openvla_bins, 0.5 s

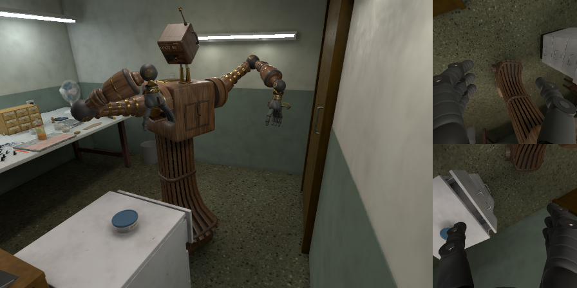R -275 -100 1140, 9 91 41, 71 -35 62, 126, tips 0 -75 145, 23 74 147, 0 74 147, -23 74 147. L 352 -131 1518, -16 97 18, -63 4 -77, 101, tips 0 62 146, 23 -57 147, 0 -57 147, -23 -57 147. Camera 634, -2 -93 -38

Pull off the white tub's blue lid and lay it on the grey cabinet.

167 184 89 126 112 103 255 128 128 128 128 128 128 128 128 128 128 128 128 129 154 119 58 79 183 189 128 126 127 128 128 128 128 128 128 128 128 128
